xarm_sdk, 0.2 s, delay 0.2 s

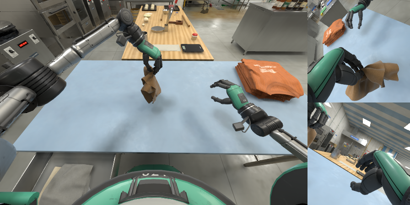R 461 -297 962, 72 34 -61, 60 15 79, 41, tips 15 19 125, 21 74 126, 4 75 126, -12 75 122, -27 77 110. L 543 7 1023, 0 0 -100, 13 99 0, 1, tips 16 -43 123, 21 -59 125, 4 -57 125, -13 -53 122, -28 -54 109. Base. Head 0 48. Camera 113 0 1333, 61 0 -80, 0 -100 0
right.set_servo_cartesian([461.3, -297.1, 961.7, 127.9, -5.4, 111.0])
right.set_gripper_position(362)
right.move_thumb(15.1, 18.6, 124.5)
right.move_index(21.2, 74.4, 125.8)
right.move_middle(4.3, 74.6, 125.6)
right.move_ring(-12.5, 75.3, 122.0)
right.move_little(-27.4, 77.3, 109.5)
left.set_servo_cartesian([542.5, 6.8, 1023.4, -179.8, -0.2, 172.6])
left.set_gripper_position(5)
left.move_thumb(16.3, -42.5, 122.7)
left.move_index(20.9, -58.6, 125.4)
left.move_middle(4.1, -57.4, 124.9)
left.move_ring(-12.9, -52.8, 121.9)
left.move_little(-27.6, -54.2, 109.5)
base.move(0.0, 0.0, 0.0)
head.move(0.0, 48.0)

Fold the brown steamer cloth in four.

right.set_servo_cartesian([461.7, -282.9, 958.3, 127.8, -11.2, 109.4])
right.set_gripper_position(354)
right.move_thumb(15.0, 18.9, 124.5)
right.move_index(21.2, 74.3, 125.8)
right.move_middle(4.3, 74.5, 125.6)
right.move_ring(-12.6, 76.0, 122.0)
right.move_little(-27.3, 77.1, 109.5)
left.set_servo_cartesian([546.3, 7.7, 1029.7, -179.7, -0.1, 172.6])
left.set_gripper_position(0)
left.move_thumb(17.2, -53.7, 118.4)
left.move_index(20.4, -49.0, 122.1)
left.move_middle(4.4, -54.2, 123.7)
left.move_ring(-12.9, -53.3, 121.8)
base.move(0.1, 0.0, 0.0)
